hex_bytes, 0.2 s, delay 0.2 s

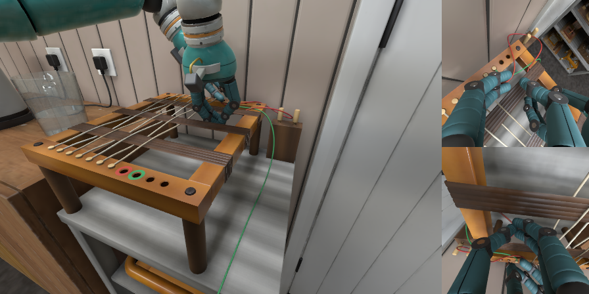R -4 142 366, 13 95 28, -97 7 23, 0, tips 0 -6 147, 12 3 147, -12 5 148. L 8 105 434, 60 79 -5, 32 -30 -90, 12, tips 0 15 145, 12 -14 147, -12 -15 147. Base. Head 12 30. Camera 279, 0 50 87, 100 0 0

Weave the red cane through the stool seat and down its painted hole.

8B08036F57A27EA83CFFF80080080080080080080080080077291B74A7E66F95EBE58800800800800800800800800800800800800800800
